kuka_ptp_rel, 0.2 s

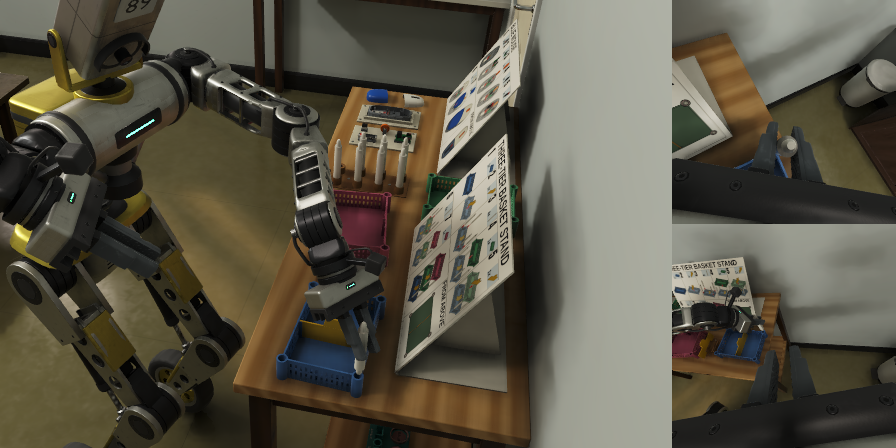R joints 4 115 20 93 -43 64 -23, 456 -367 406, 64 43 -64, 56 -83 0, 15. L joints 88 -8 -88 48 -117 60 40, 635 -116 121, 56 -23 -79, -38 -93 0, 16. Torso joints 325. Base. Camera 909 -804 920, -35 72 -60, 88 47 4

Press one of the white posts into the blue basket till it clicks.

L: PTP_REL {A1 -0.11, A2 -0.14, A3 -0.09, A4 -0.19, A5 -0.05, A6 -0.14, A7 0.01}
L: GRIP(0.0)
